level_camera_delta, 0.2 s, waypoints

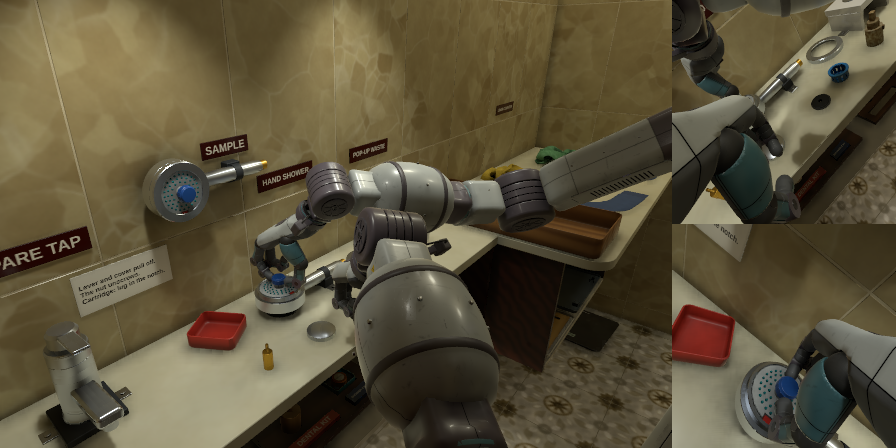R -127 487 824, -1 100 0, -85 -1 53, 13, tips 24 34 133, 26 83 136, 9 54 92. L 32 484 665, 0 100 -1, 48 -1 -88, 16, tips 24 -33 134, 25 -84 135, 9 -55 93. Camera 1348, -1 39 92, 100 2 0

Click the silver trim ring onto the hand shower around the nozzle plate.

R500500500500500500499t500499500i500499500m500500500 L500500500500500500501i500500500m500500500
